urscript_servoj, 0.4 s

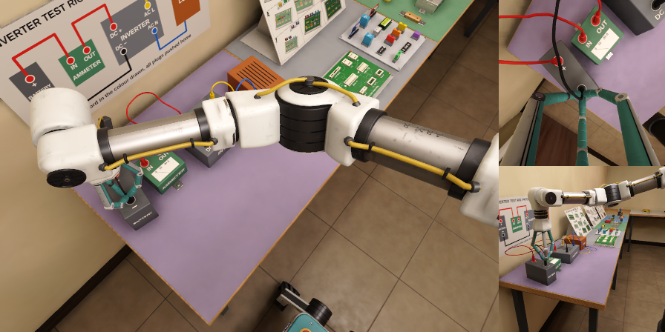R joints 70 5 -76 66 66 -93 -130, 651 50 133, 0 0 -100, -99 -16 0, 1, tips 0 -8 197, 7 4 198, -3 3 197. Torso joints 463. Base. Camera 268 91 819, 28 -37 -88, -76 -65 3
servoj([1.2137, 0.0791, -1.3308, 1.1582, 1.1572, -1.6152, -2.2767])
rq_move(253)
set_thumb([0.000, -0.008, 0.197])
set_index([0.007, 0.004, 0.198])
set_middle([-0.003, 0.003, 0.197])
set_torso([0.463])
set_base([0.000, 0.000, 0.0000])

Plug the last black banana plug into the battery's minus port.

servoj([1.2824, 0.1089, -1.2702, 1.2553, 1.2059, -1.7198, -2.2293])
rq_move(163)
set_thumb([0.000, -0.037, 0.200])
set_index([0.033, 0.019, 0.200])
set_middle([-0.032, 0.019, 0.199])
set_base([0.001, 0.000, 0.0001])
